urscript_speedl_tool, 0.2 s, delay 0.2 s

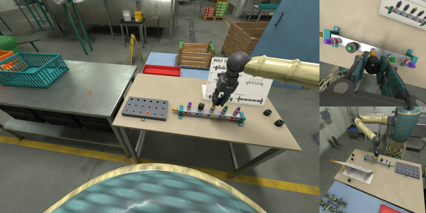R 333 487 483, -1 100 -1, 99 1 -15, 31. Base. Camera 619, 0 74 67, 100 0 0

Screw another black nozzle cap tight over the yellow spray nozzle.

speedl(in_tool([0.002, -0.002, 0.041, 0.00, 0.00, 0.00]), a=5)
rq_move(209)
set_base([0.000, 0.000, 0.00])
